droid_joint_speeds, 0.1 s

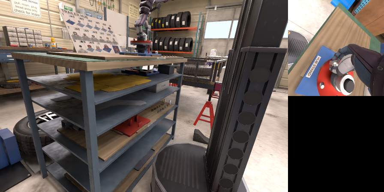R joints 63 44 -99 103 63 -54 2, 403 -122 984, -16 -34 -93, 40 83 -38, 19, tips 13 24 104, 20 55 105, 5 55 104, -8 33 50, -18 33 45. Torso joints 894. Base. Camera 131 707 891, 28 -91 -30, -95 -31 5

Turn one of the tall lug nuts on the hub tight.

[0.28, -0.15, -0.36, -0.16, 0.77, 0.11, -2.24, 0.67, 0.000, 0.000, 0.000, 0.000, 0.000, 0.000, 0.000, 0.000, 0.000, 0.000, 0.000, 0.000, 0.000, 0.000, 0.000, -0.003, 0.000, 0.000, 0.00]
